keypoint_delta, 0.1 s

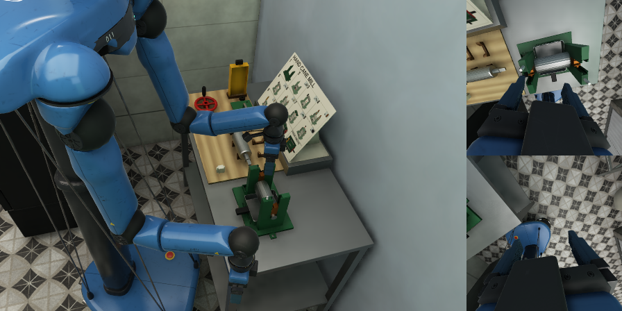R 73 1031 463, 0 100 0, -12 0 -99, 94. L 186 992 887, 3 100 -1, -12 -1 -99, 76. Base. Camera 1253, 4 73 68, 100 -6 0

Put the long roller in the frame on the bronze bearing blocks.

R500500500 L487516555473502509515499498 B500500500
